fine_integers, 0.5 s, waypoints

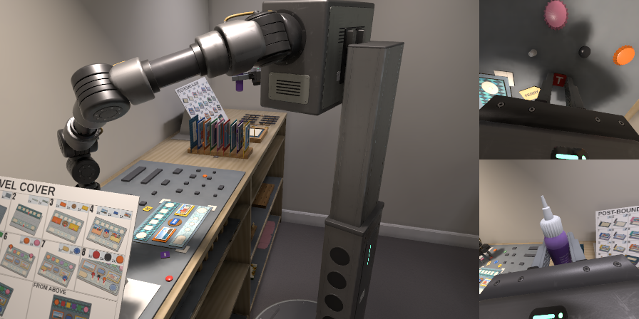R 555 -279 1215, 81 57 -14, 57 -82 0, 32. L 469 526 881, 0 0 -100, 96 26 0, 23. Base. Camera -383 982 1467, 54 -75 -38, -81 -59 0
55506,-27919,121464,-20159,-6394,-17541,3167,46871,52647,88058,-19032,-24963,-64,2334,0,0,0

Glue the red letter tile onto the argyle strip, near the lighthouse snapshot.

55519,-27881,121489,-20160,-6397,-17543,0,46477,52135,90888,-19138,-24887,-55,1944,-1,1,-4
